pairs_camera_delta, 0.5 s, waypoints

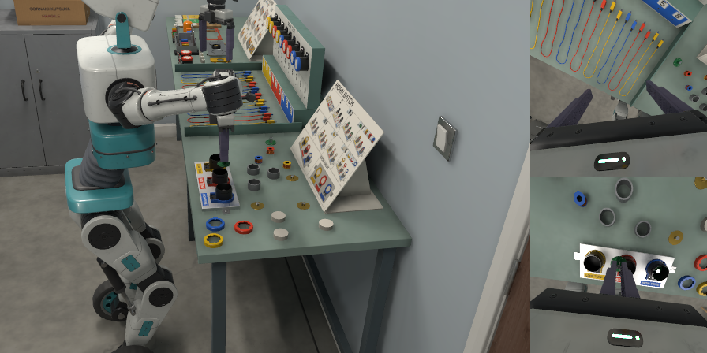R -131 -63 1777, -4 86 51, 19 51 -84, 11. L -185 -468 2107, -5 87 50, 75 36 -56, 128. Base. Camera 937, 5 -86 -50

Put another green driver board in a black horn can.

R: position x=-12 y=+19 z=-20 rotation rx=-0.7 ry=-0.5 rz=+0.2 grip=-10 | L: position x=+0 y=+0 z=+0 rotation rx=+0.2 ry=+0.3 rz=+0.2 | base forward=+0 left=+0 turn_left=+0.0
